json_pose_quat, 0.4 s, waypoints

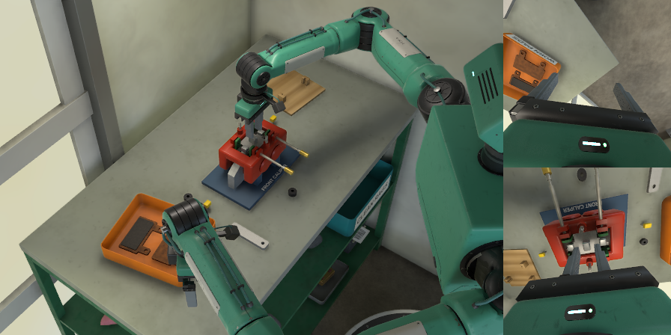R 505 -444 169, 0 0 -100, 61 80 0, 28. L 653 46 202, 0 0 -100, 0 100 0, 110. Base. Camera 545 810 1415, -2 -67 -74, -100 3 0
{"right": {"position": [0.505, -0.444, 0.169], "rotation": [0.001, -0.320, -0.947, 0.001], "gripper": 0.028}, "left": {"position": [0.653, 0.046, 0.202], "rotation": [0.001, 0.001, -1.000, -0.001], "gripper": 0.110}, "base": [0.000, 0.000, 0.000]}

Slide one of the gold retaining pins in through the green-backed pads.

{"right": {"position": [0.464, -0.395, 0.194], "rotation": [-0.015, -0.320, -0.947, 0.008]}, "left": {"rotation": [0.001, 0.001, -1.000, 0.000]}}
